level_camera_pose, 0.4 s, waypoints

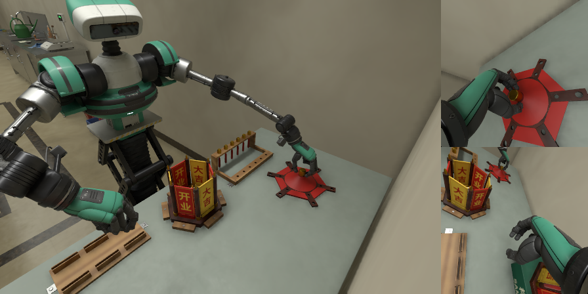R -246 452 352, 0 100 2, 97 -1 23, 28, tips 15 25 124, 24 68 125, 6 68 125, -10 40 66, -21 40 60. L 338 631 762, 0 100 0, -87 0 49, 29, tips 15 -23 124, 24 -68 125, 7 -67 125, -10 -40 66, -21 -39 59. Base. Camera 689, 0 55 83, 100 1 0
R439613338500600502597499523028t500500500i500500500m500500500r500500500l500500500 L585658440500600500413500549029t500500500i500500500m500500500r500500500l500500500 B500500500

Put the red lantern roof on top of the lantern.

Rr500501499 L584658440500600500414500550023i500507500m500501500r500500499l500500498
